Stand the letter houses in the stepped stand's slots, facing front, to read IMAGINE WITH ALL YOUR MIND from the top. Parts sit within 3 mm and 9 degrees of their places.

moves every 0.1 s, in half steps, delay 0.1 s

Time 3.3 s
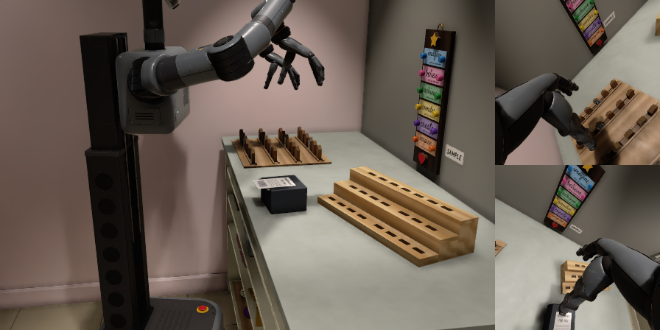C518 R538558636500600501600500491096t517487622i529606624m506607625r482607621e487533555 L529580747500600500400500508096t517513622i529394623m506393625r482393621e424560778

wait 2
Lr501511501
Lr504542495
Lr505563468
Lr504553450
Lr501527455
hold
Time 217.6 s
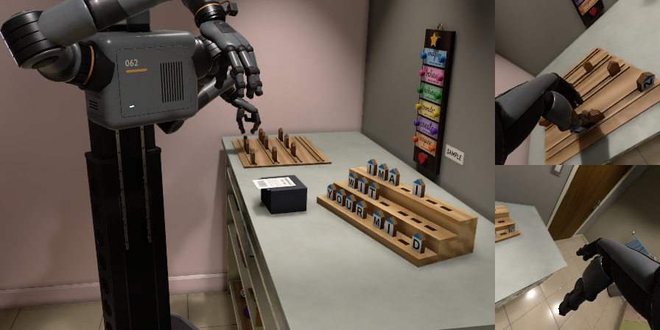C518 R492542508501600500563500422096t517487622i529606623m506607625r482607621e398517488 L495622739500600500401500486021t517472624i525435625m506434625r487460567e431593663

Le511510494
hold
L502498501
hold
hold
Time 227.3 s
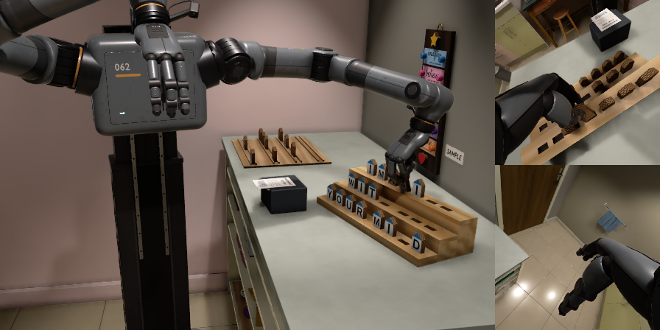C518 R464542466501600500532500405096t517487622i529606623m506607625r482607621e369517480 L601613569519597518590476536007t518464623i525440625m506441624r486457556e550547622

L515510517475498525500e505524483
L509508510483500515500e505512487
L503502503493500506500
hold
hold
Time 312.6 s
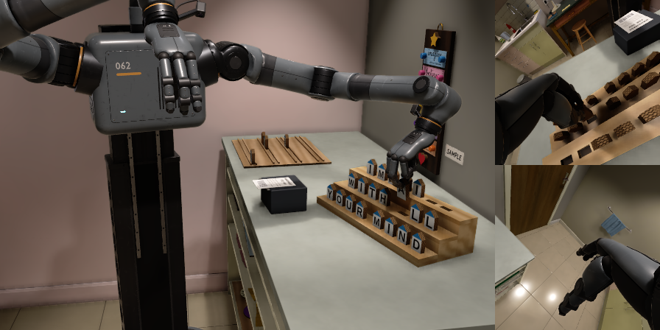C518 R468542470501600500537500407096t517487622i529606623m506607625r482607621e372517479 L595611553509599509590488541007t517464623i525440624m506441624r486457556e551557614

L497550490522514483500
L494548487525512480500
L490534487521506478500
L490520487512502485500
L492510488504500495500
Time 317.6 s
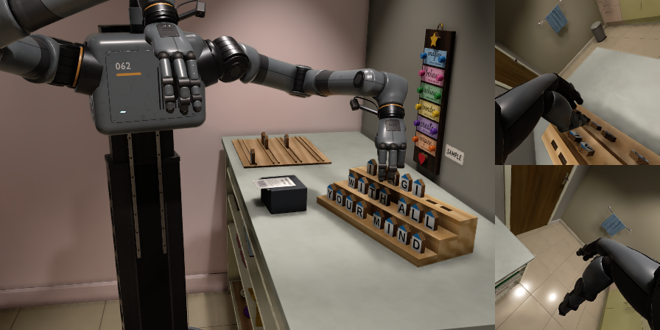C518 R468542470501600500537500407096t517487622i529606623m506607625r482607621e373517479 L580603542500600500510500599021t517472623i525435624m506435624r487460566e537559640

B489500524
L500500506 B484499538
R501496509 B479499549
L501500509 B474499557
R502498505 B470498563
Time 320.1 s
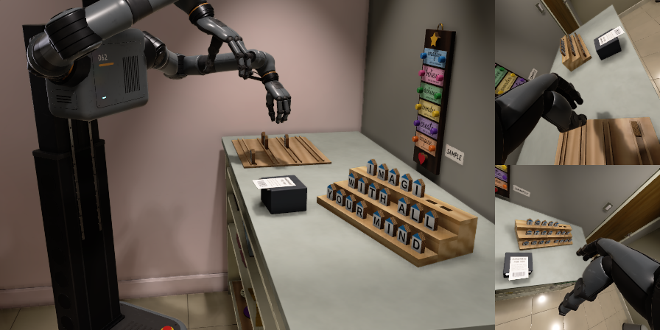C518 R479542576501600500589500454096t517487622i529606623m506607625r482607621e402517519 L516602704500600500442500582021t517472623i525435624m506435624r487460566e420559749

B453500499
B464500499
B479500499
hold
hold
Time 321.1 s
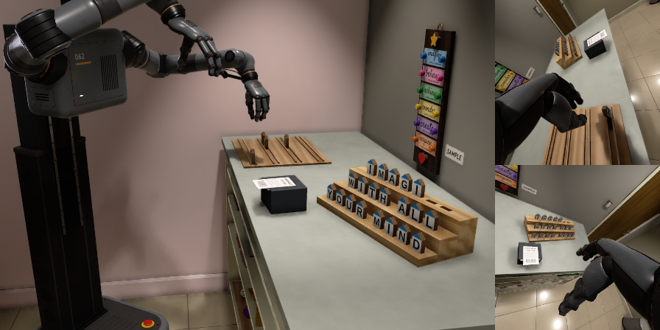C518 R465542583500600500589500454096t517487622i529606623m506607625r482607621e387517527 L502602711500600500442500582021t517472623i525435624m506435624r487460566e406559756

hold
hold
hold
L496506499500488500500
L495514496500476500500
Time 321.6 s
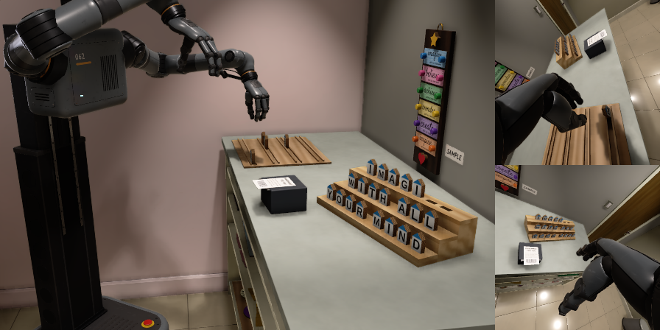C518 R465542583500600500589500454096t517487622i529606623m506607625r482607621e387517527 L502604711500600500437500578021t517472623i525435624m506435624r487460566e405560756

L495524492500462500500
L494532489500448500500
L492538488500438500500
L491542486500434500500
L491542486499432497500
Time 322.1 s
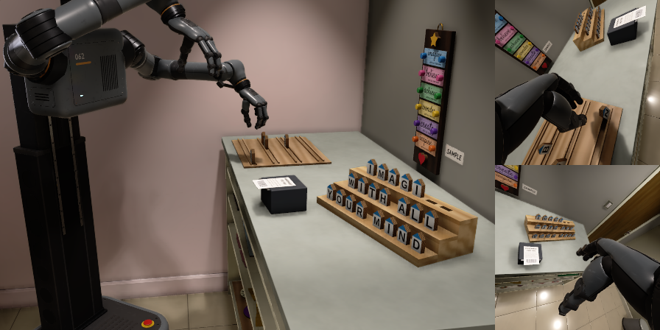C518 R465542583500600500589500454096t517487622i529606623m506607625r482607621e387517527 L500613708499600500407499537021t517472623i525435624m506435624r487460566e398563756

L492542486499432497500
L495536485501438498500
L496530488501446498500
L497522492500460500500
L496516494500472500500
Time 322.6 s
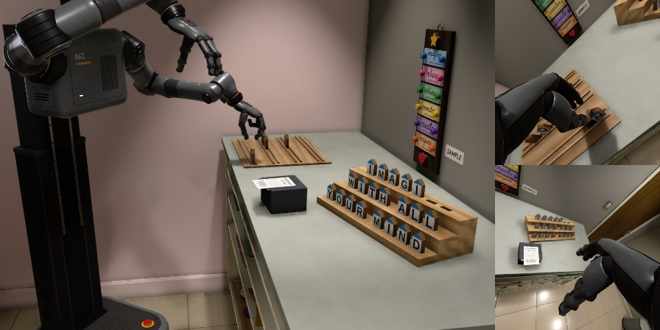C518 R465542583500600500589500454096t517487622i529606623m506607625r482607621e387517527 L499621705500600500400500492021t517472623i525435624m506435624r487460566e396577749

L497510497500486500500
hold
hold
L499500502500500500500
hold
hold
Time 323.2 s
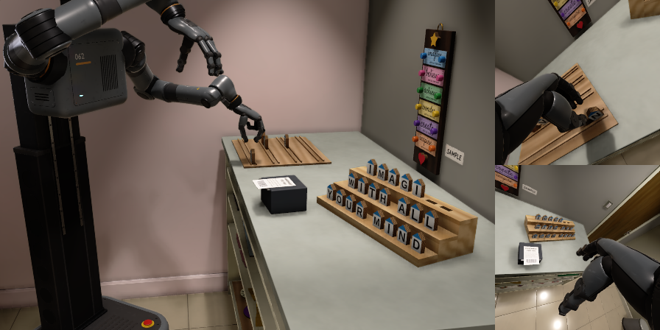C518 R465542583500600500589500454096t517487622i529606623m506607625r482607621e387517527 L499623704500600500401500485021t517472623i525435624m506435624r487460566e396579747

hold
L503518493
L506536485
L508542486
L506540490t500498500i500502500m500502500
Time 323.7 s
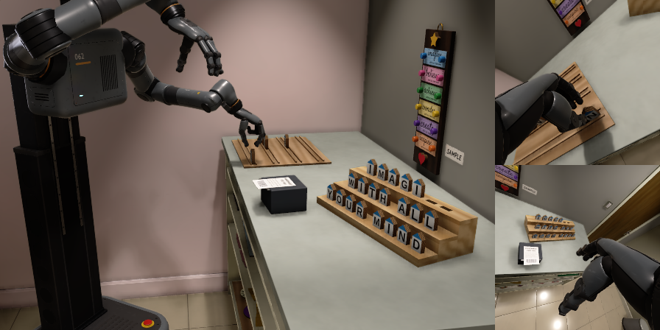C518 R465542583500600500589500454096t517487622i529606623m506607625r482607621e387517527 L500628702500600500401500485021t517472623i525435624m506435624r487460566e398582746

L502532494t500495500i500504500m500505500
L499522497
Lt500496500i500504500m500505500
L500502500t500496500i500504500m500505500
Li500504500m500505500
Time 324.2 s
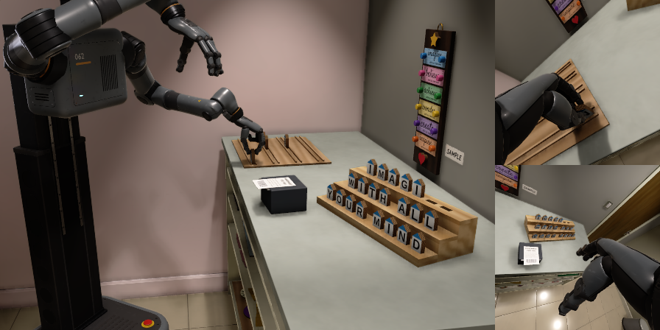C518 R465542583500600500589500454096t517487622i529606623m506607625r482607621e387517527 L500634701500600500401500485011t517467623i525439625m506441625r487460566e398583744

Lt500501500i500505500m500500499
Lt501492498i500504499m500504498r500500499
L500498500t502481493i499507497m500508496r500500497
L501484498t503473489i499510495m500512495
L506464496500498500500t503475490r500500497
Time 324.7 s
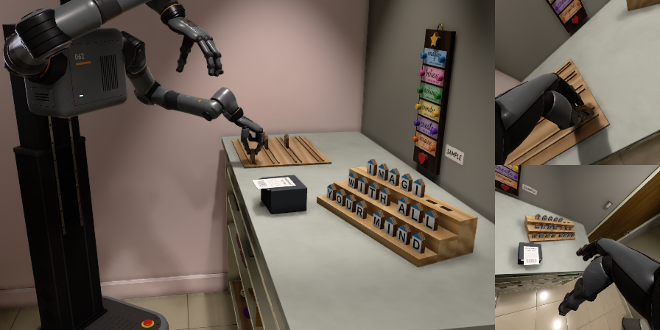C518 R465542583500600500589500454096t517487622i529606623m506607625r482607621e387517527 L500632701500600500401500485007t517465623i525441624m506442624r487460564e398583744

L522446487500494500500i499512495m500512494r500500497
L541436477500488500500i499513495e563498492
L560432468500484500500r500500497
L573432462502482501500
L581434458500480500500r500499497
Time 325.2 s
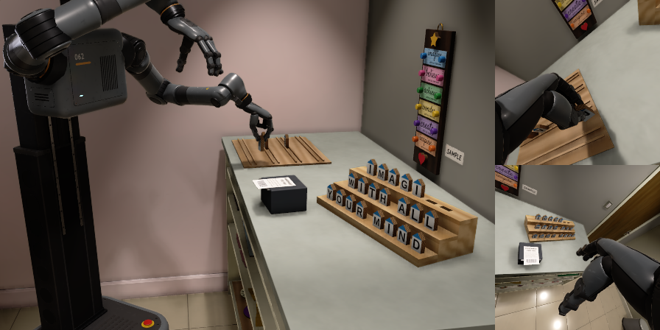C518 R465542583500600500589500454096t517487622i529606623m506607625r482607621e387517527 L512616695500600500403500474007t517465623i525441624m506442624r487460560e415583741

L581436457500480500500
L582438455500480500500
L581440457500482500500r500499498
L574448460500484500500
L561458466501486498500
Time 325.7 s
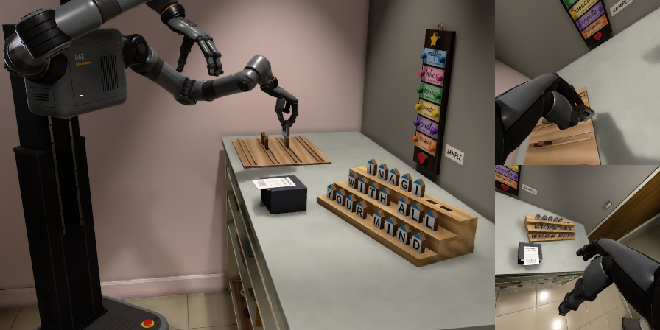C518 R465542583500600500589500454096t517487622i529606623m506607625r482607621e387517527 L534600684499600500409499458007t517465623i525441624m506442624r487458557e442580725

L544470474501490498500
L530480484499492497500
L516488493
hold
hold
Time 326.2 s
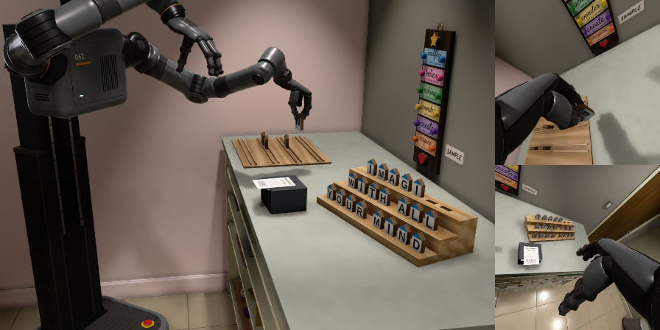C518 R465542583500600500589500454096t517487622i529606623m506607625r482607621e387517527 L541595680500600500412500452007t517465623i525441624m506442624r487458556e449577718

hold
hold
B507500500
B520500500
B533500501
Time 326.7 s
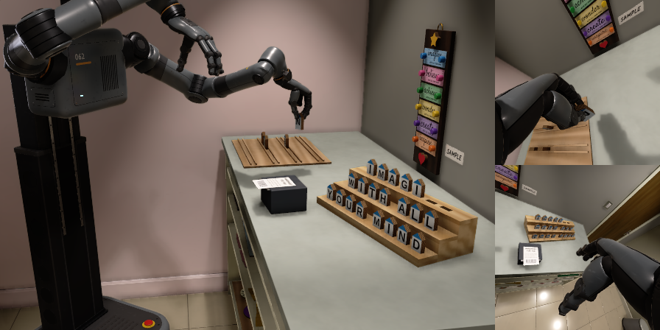C518 R467541582501600500589499454096t517487622i529606623m506607625r482607621e390517525 L543594679501600500412501452007t517465623i525441624m506442624r487458556e452577716

B544500501
L510508495501500503500 B553500502
L503504497 B558500502
B557500502
B553500501
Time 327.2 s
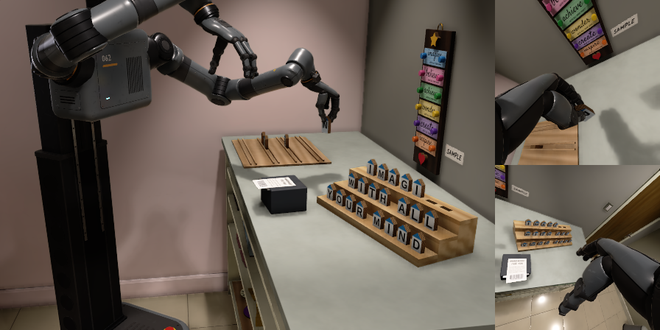C518 R494542568500600501589500454096t517487622i529606623m506607625r482607621e415517513 L569596666500600500412500452007t517465623i525441624m506442624r487458556e477577704

B546500501
B536500501
B523500501
B510500499
B505500491
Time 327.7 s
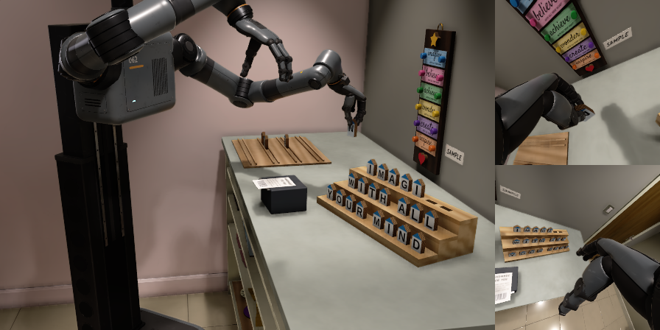C518 R509543561500600501589501455096t517487622i529606623m506607625r482607621e431517505 L585596658499600500412500452007t517465623i525441624m506442624r487458556e492577696

B508500477
R496498499 L499498497 B515500459
B521499444
R508506486 L508506486 B526499433
Le503494503 B528498430
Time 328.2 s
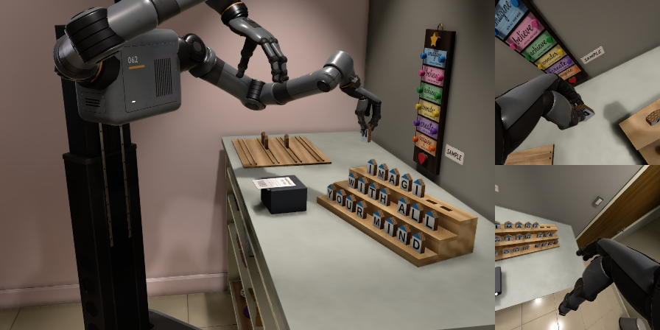C518 R505542541500600500581500441096t517487622i529606623m506607625r482607621e419517497 L595596625500600500406500466007t517465623i525441624m506442624r487458556e509578676

B529498430
B528498433
R497498503 B524499440
B520499451
L501498503 B515499464
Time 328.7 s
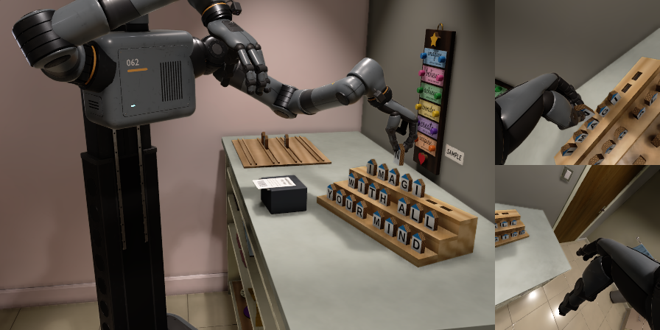C518 R493542509500600501565500424096t517487622i529606623m506607625r482607621e400517487 L601596570500600500401500489007t517465623i525441624m506442624r487458556e530577641

R500498504 L500496506 B509500479
hold
L500498511
hold
R501500503
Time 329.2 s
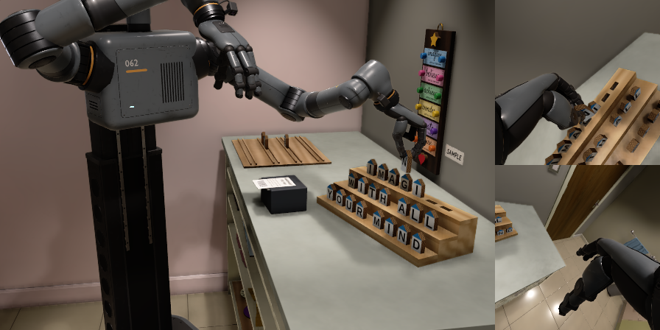C518 R491542506501600500562500422096t517487622i529606623m506607625r482607621e397517486 L601595563500600500400500492007t517465623i525441624m506442624r487458556e533577636

hold
hold
L498500499
hold
hold
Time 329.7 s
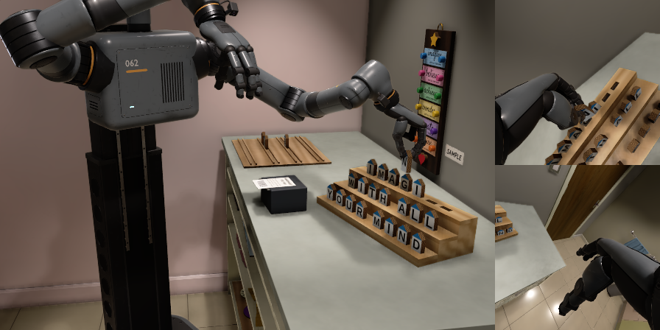C518 R491542505501600500562500422096t517487622i529606623m506607625r482607621e397517486 L601596563500600500400500492007t517465623i525441624m506442624r487458556e533577636

hold
L508496490500494500500
L519492479500488500500
L529492469499484497500
L535496460498480493500
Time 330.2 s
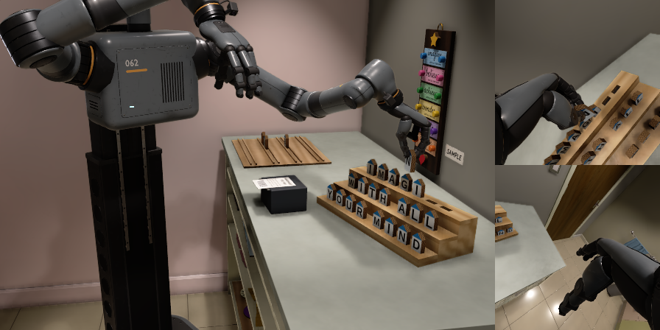C518 R491542505501600500562500422096t517487622i529606623m506607625r482607621e397517486 L604594559500600500401500485007t517465623i525441624m506442624r487458556e534575629

L540504453500474489500
L540514453498472489500
L532528463498476489500
L520538476498480489500
L511536489500484489500
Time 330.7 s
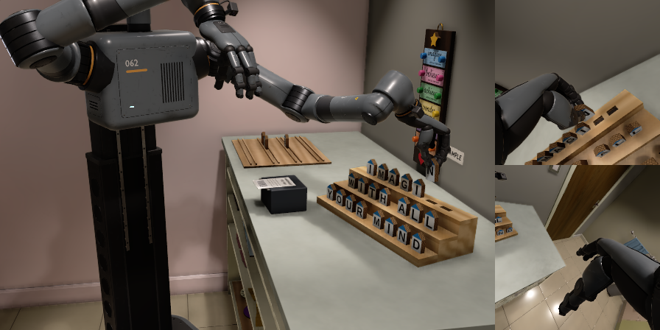C518 R491542505501600500562500422096t517487622i529606623m506607625r482607621e397517486 L614600549510600500407509463007t517465623i525441624m506442624r487458556e534573613

L503526497500488494500
L500514500
L498506499499498497500
hold
L499502502500500500500
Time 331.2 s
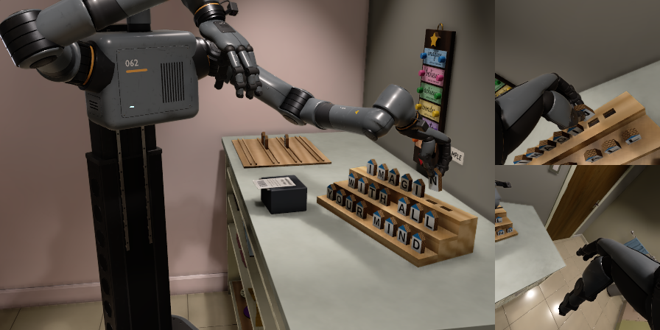C518 R491542505501600500562500422096t517487622i529606623m506607625r482607621e397517486 L614603548513599501410512458007t517465623i525441624m506442624r487458556e533574611

hold
L500500500
hold
hold
L497518503503504486500
L492536505506508474500
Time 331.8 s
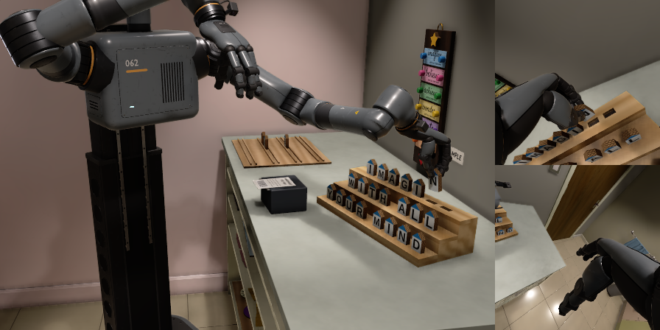C518 R491542505501600500562500422096t517487622i529606623m506607625r482607621e397517486 L614604548514599501410513458007t517465623i525441624m506442624r487458556e533575612

L486540503503506469500
L485532501503502469500
L482522502501500481500
L484512502e497506514
L488508504501500503500e501500509
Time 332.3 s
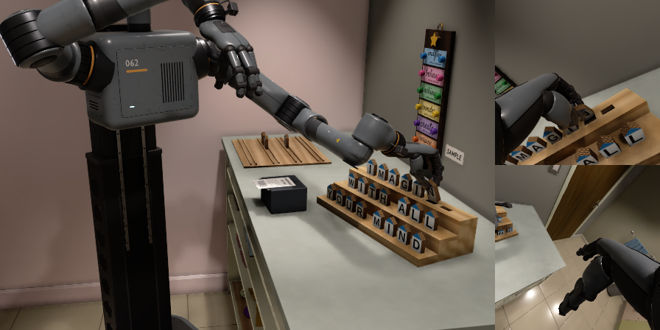C518 R491542505501600500562500422096t517487622i529606623m506607625r482607621e397517486 L611612549536593503414534462007t517465623i525441624m506442624r487458556e530581619

L495506502503500510500
L508504501503500520500
L518504498503502531500
L524506499501502537500
L523508501499502536500
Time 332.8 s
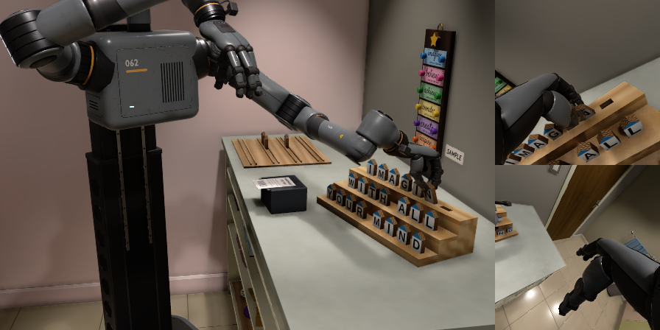C518 R491542505501600500562500422096t517487622i529606623m506607625r482607621e397517486 L612614549519598505409520464007t517465623i525441624m506442624r487458556e532577614

L513504501498502523500
L504500501
hold
L500500500
Lt502483494i499510497m500509496
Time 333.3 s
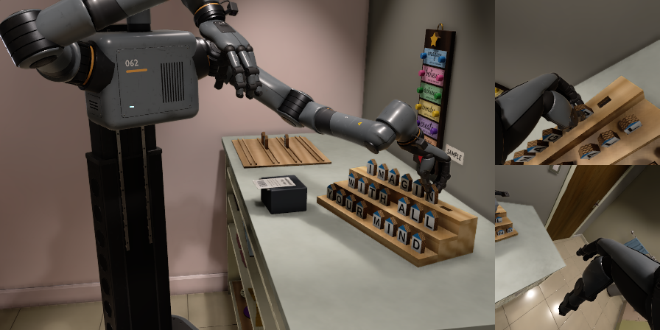C518 R491542505501600500562500422096t517487622i529606623m506607625r482607621e397517486 L614615549506600503407507464007t517465623i525441624m506442624r487458556e533575611

Lt501494498i500503499m500503499
Lt500501500i500499500m500499500
Lt500501500i500499500m500499500
Lt500501500i500498500m500498500
Lt500502500i500498500m500498500
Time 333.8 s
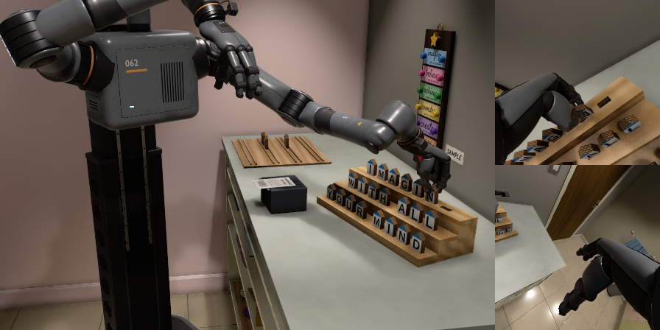C518 R491542505501600500562500422096t517487622i529606623m506607625r482607621e397517486 L614615549506600504407507464011t517467623i525440625m506441625r487458556e532575611

Lt500503500i500497500m500497500
hold
Lm500497500r500501504
Lr500501505
Lr500500506
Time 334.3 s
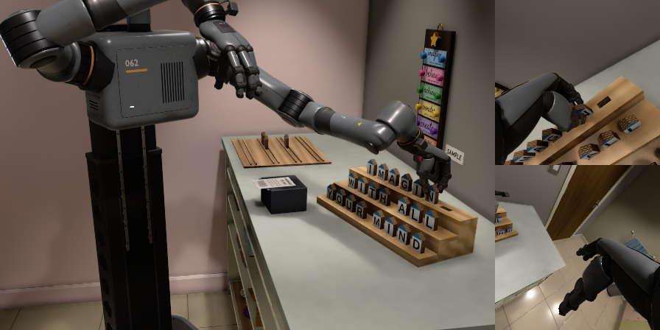C518 R491542505501600500562500422096t517487622i529606623m506607625r482607621e397517486 L614615549506600504407507464017t517470623i525436625m506437625r487458558e532575611

Lr500501506
L500498500i500499500r500501505
L500496500
L500494500r500500502
L500486500
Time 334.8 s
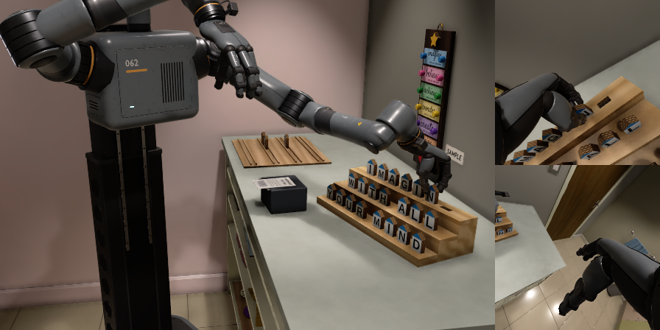C518 R491542505501600500562500422096t517487622i529606623m506607625r482607621e397517486 L614614549506600504407507464018t517470623i525436625m506436625r487460566e533575611

L499474502499500504500
L501460503495500507500
L500452506494500510500t500502500i500499500m500498500
L488458532
L472472562499500504500e504514572
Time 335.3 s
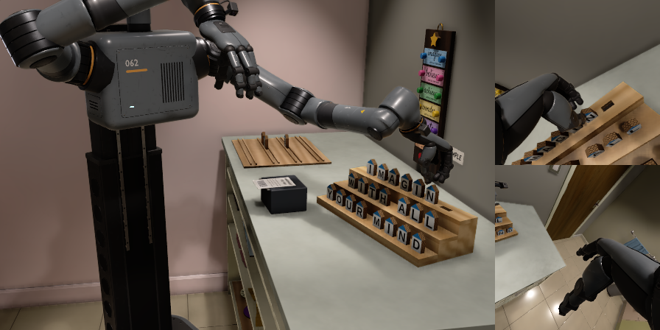C518 R491542505501600500562500422096t517487622i529606623m506607625r482607621e397517486 L614605550501600500407501464019t517471623i525435625m506435625r487460567e534573614

L461486588499502502500
L455494598
L453500604500502500500
L454502602502502501500
L454504600502504501500
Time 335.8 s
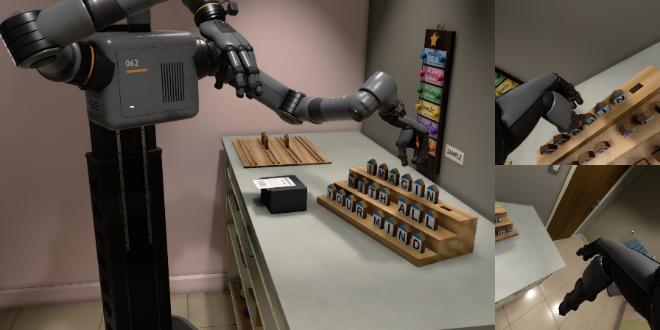C518 R491542506501600500562500422096t517487622i529606623m506607625r482607621e397517486 L603603574501600499406500466021t517472623i525435625m506434625r487460567e529580641

L453504600e456508601
L452506601502502501500e451504599
L453506604502502501500e442504593
L454506602501502503500e434504588
L454508602501502503500e425502582
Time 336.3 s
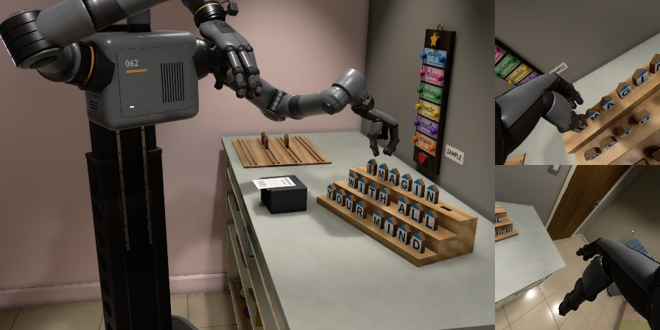C518 R491542505500600500562500422096t517487622i529606623m506607625r482607621e397517486 L590604601501600500405501468021t517472623i525435625m506434625r487460567e515582667

L453508600502502501500e419500576
L453508600502502501500e412498571
L454508600500502500500e404496564
L454508600500504500500e401492556
L454508600e398488548
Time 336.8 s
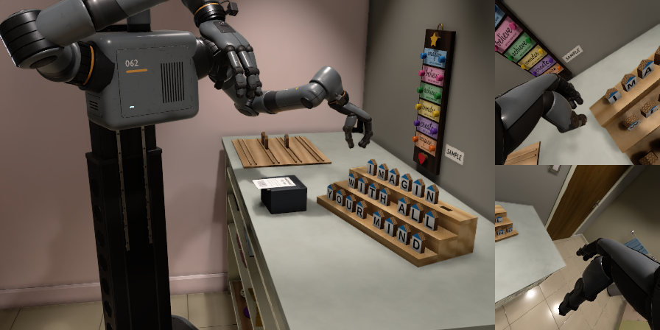C518 R491542505500600500562500422096t517487622i529606623m506607625r482607621e397517486 L578606628500600499404500471021t517472623i525435625m506434625r487460567e490582685

L454508600502502501500e395484538
L455508598502502501500e394480530
L453508598e394482519
L454508600500502500500e393506493
L455508598500504500500e400532465
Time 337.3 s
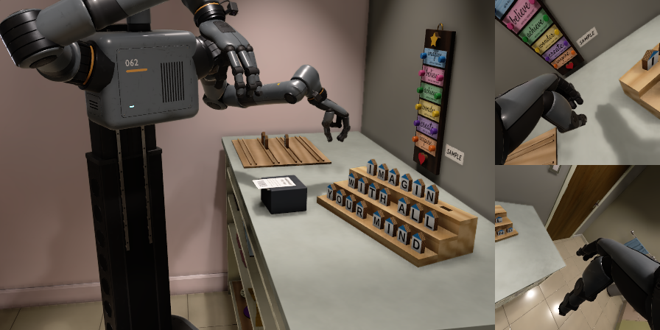C518 R491542505500600500562500422096t517487622i529606623m506607625r482607621e397517486 L564608657500600500404500474021t517472623i525435625m506434625r487460567e461579691

L455510598e412544446
L455512598502502501500e427538446
L453512598502502501500e435510464
L453512600502504501500
L454510600
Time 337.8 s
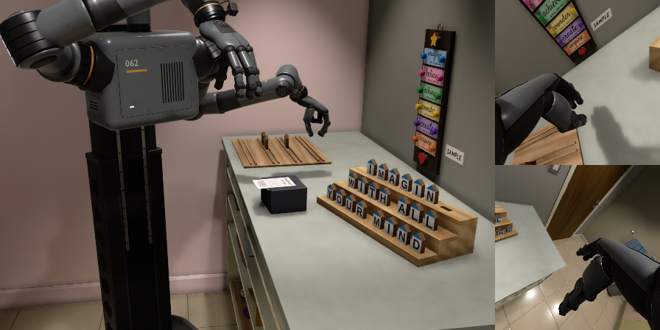C518 R491542505500600500562500422096t517487622i529606623m506607625r482607621e397517486 L553610681500600500403500476021t517472623i525435625m506434625r487460567e440583680

L454510600500502500500e461484491
L455510598500502500500e473502481
L456510597e485514477
L455510598502502501500e497518480
L455512598502504501500e502510490
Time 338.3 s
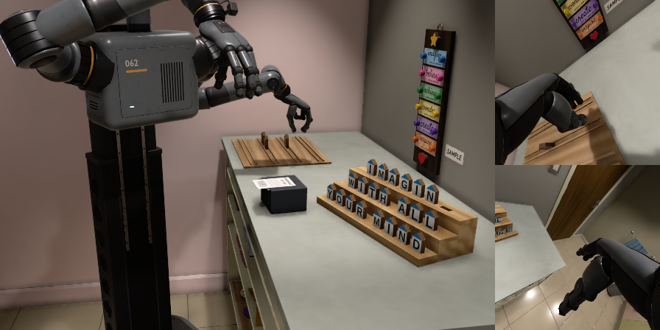C518 R491542505501600500562500422096t517487622i529606623m506607625r482607621e397517486 L541613708500600500402500478021t517472623i525435625m506434625r487460567e434584676

L454512600e508508497
L454512600500502500500e512504502
L455512598500502500500e513496511
L455512598502502501500e522500515
L455512598502504501500e524496520
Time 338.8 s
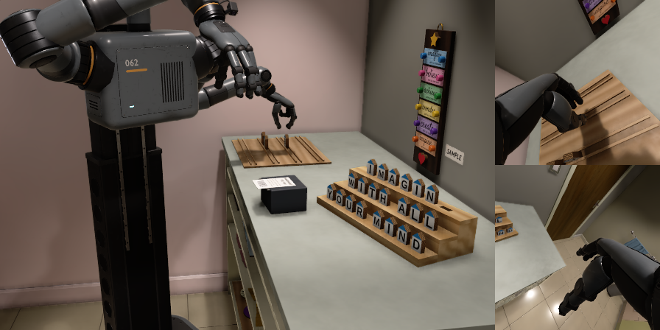C518 R491542505501600500562500422096t517487622i529606623m506607625r482607621e397517486 L528616734500600500402500481021t517472623i525435625m506434625r487460567e437584678

L455514598e523486528
L453512600502502501500e533488530
L454514596500502500500e539486532
L461516584500502500500e536478535
L467514573
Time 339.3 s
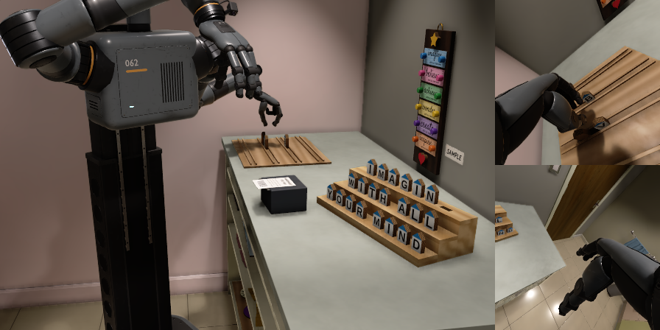C518 R491542505501600500562500422096t517487622i529606623m506607625r482607621e397517486 L516620760501600499401501484021t517472623i525435625m506434625r487460567e446580686

L474512554502502501500
L483510538
L490506520
hold
hold
